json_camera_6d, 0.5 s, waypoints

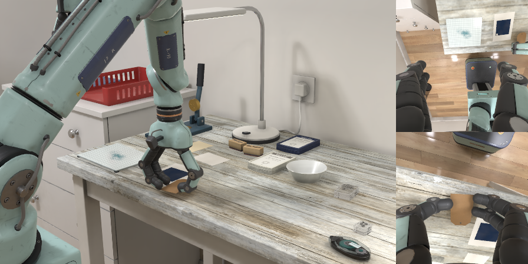R -62 137 1343, 3 95 30, -82 -16 56, 38, tips 0 -30 158, 15 30 160, -15 31 160. L -324 -206 1498, 3 96 29, 71 19 -68, 152, tips 0 92 177, 15 -91 178, -15 -91 178. Camera 538, -3 -96 -29
{"right": {"position": [-0.062, 0.137, 1.343], "rotation": [-0.578, 0.262, -0.773, -0.816, -0.155, 0.557], "gripper": 0.038, "thumb": [0.000, -0.030, 0.158], "index": [0.015, 0.030, 0.160], "middle": [-0.015, 0.031, 0.160]}, "left": {"position": [-0.324, -0.206, 1.498], "rotation": [0.708, -0.221, 0.671, 0.706, 0.188, -0.683], "gripper": 0.152, "thumb": [0.000, 0.092, 0.177], "index": [0.015, -0.091, 0.178], "middle": [-0.015, -0.091, 0.178]}}

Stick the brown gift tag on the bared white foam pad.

{"right": {"position": [-0.094, 0.110, 1.424], "rotation": [-0.632, 0.246, -0.735, -0.775, -0.170, 0.609], "gripper": 0.036, "thumb": [0.000, -0.029, 0.158], "index": [0.015, 0.030, 0.160], "middle": [-0.015, 0.030, 0.160]}, "left": {"position": [-0.324, -0.206, 1.498], "rotation": [0.708, -0.220, 0.671, 0.706, 0.187, -0.683], "gripper": 0.152, "thumb": [0.000, 0.092, 0.177], "index": [0.015, -0.091, 0.178], "middle": [-0.015, -0.091, 0.178]}}
